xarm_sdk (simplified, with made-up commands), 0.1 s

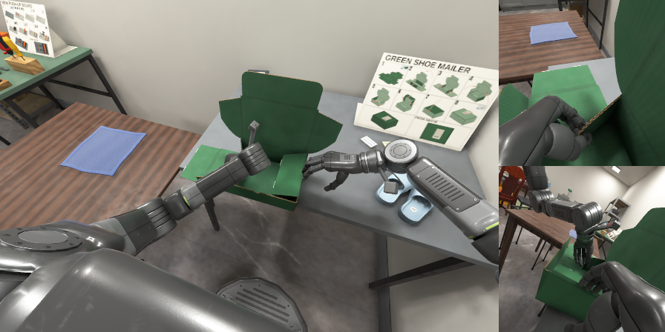R 467 -47 100, -13 34 -93, 3 94 34, 64, tips 15 7 124, 21 86 126, 4 86 126, -13 87 122, -27 89 109. L 502 216 36, 53 -13 -84, 11 -97 22, 0, tips 20 -44 123, 20 -57 125, 5 -56 125, -12 -46 119, -28 -53 109. Base. Head 20 51. Camera 71 26 625, 57 22 -79, 35 -94 -1
right.set_servo_cartesian([467.3, -47.3, 99.8, 160.2, -7.5, -178.8])
right.set_gripper_position(568)
right.move_thumb(15.2, 7.0, 124.5)
right.move_index(20.5, 85.9, 125.8)
right.move_middle(3.7, 86.5, 125.6)
right.move_ring(-12.5, 86.9, 121.5)
right.move_little(-27.5, 88.9, 109.2)
left.set_servo_cartesian([501.5, 216.3, 36.2, 165.2, -30.2, 14.0])
left.set_gripper_position(0)
left.move_thumb(20.0, -43.5, 122.5)
left.move_index(19.8, -56.7, 124.9)
left.move_middle(5.4, -55.9, 124.8)
left.move_ring(-11.8, -46.0, 119.0)
left.move_little(-27.8, -52.8, 109.1)
base.move(0.0, 0.0, 0.0)
head.move(20.5, 50.9)

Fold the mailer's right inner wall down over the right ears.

right.set_servo_cartesian([468.9, -36.8, 95.5, 157.3, -6.9, -178.5])
right.set_gripper_position(566)
right.move_thumb(15.2, 6.6, 124.5)
right.move_index(20.7, 85.8, 125.7)
right.move_middle(3.7, 86.6, 125.6)
right.move_ring(-12.5, 88.0, 121.5)
right.move_little(-27.3, 88.1, 109.2)
left.set_servo_cartesian([500.0, 213.3, 25.1, 164.2, -29.4, 13.8])
left.move_thumb(21.2, -79.9, 99.8)
left.move_index(19.6, -33.7, 113.8)
left.move_middle(5.2, -43.4, 118.8)
left.move_ring(-12.1, -46.2, 119.0)
left.move_little(-27.7, -52.8, 109.1)
base.move(0.0, 0.1, 0.0)
head.move(20.6, 50.8)
